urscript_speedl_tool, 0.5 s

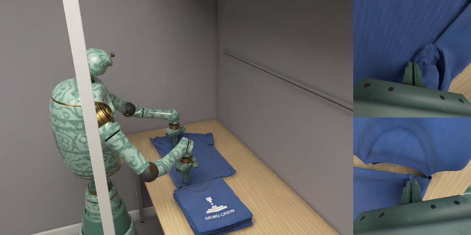R 8 1019 1457, -1 100 0, -69 -1 -72, 3. L -58 1046 1913, 0 100 0, -84 -1 -55, 2. Base. Camera 1072, -2 41 91, 100 4 0

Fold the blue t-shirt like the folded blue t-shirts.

speedl(in_tool([0.000, 0.000, 0.000, 0.00, 0.00, 0.00]), a=5) # right
rq_move(254) # right
speedl(in_tool([0.001, -0.003, -0.007, 0.00, 0.00, 0.00]), a=5) # left
rq_move(184) # left
set_base([0.000, 0.000, 0.000])
